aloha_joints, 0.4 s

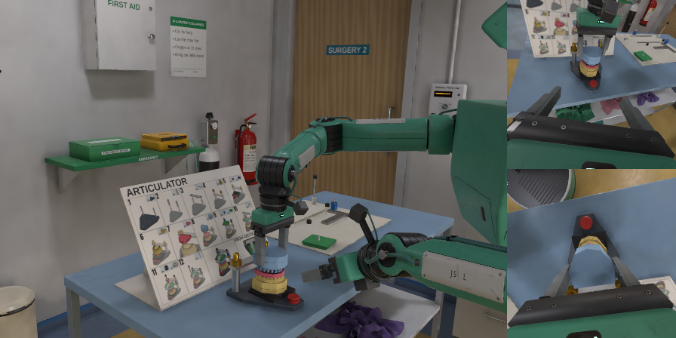R joints 86 13 -95 85 -94 84 107, 598 23 110, 1 0 -100, 56 83 0, 75. L joints 49 78 -72 136 60 -20 9, 466 194 156, 50 -71 -50, -82 -57 -1, 110. Torso joints 692. Base. Camera 538 1056 540, 10 -97 -21, -99 -11 3
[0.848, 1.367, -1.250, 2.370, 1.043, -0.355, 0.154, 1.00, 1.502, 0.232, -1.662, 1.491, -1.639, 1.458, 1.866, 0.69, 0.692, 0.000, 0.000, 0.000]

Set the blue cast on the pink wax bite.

[0.848, 1.367, -1.250, 2.370, 1.043, -0.355, 0.155, 1.00, 1.498, 0.231, -1.664, 1.487, -1.642, 1.454, 1.865, 0.60, 0.692, 0.000, 0.000, 0.000]
